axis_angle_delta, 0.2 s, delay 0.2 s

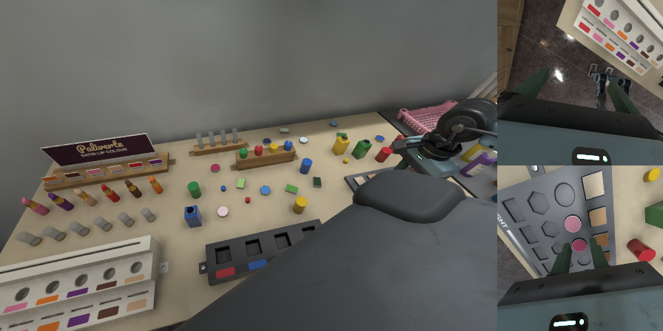R 230 -562 826, 1 0 -100, 94 -35 1, 35. L 335 369 978, 0 0 -100, 0 -100 0, 110. Base. Head -32 50. Camera 194 -41 1261, 55 -34 -77, -53 -85 0

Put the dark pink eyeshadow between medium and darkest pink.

right position: 5.4 6.4 3.3; rotation: -0.01 0.00 -1.00 11.7
left position: 0.0 0.0 0.0
